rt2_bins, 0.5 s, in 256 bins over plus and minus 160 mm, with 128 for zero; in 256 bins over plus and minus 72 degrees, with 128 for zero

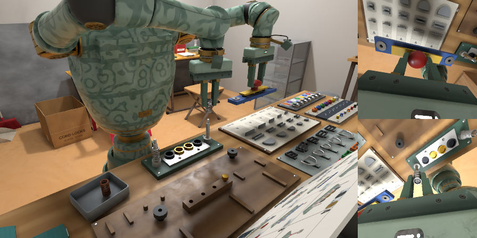R 423 70 962, -1 0 -100, -39 -92 1, 19. L 417 307 973, 0 0 -100, -2 -100 0, 42. Base. Camera 857 -382 1199, -71 55 -43, 62 78 -2

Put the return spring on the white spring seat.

0 121 135 113 128 127 129 255 128 128 128 128 128 128 180 128 128 128
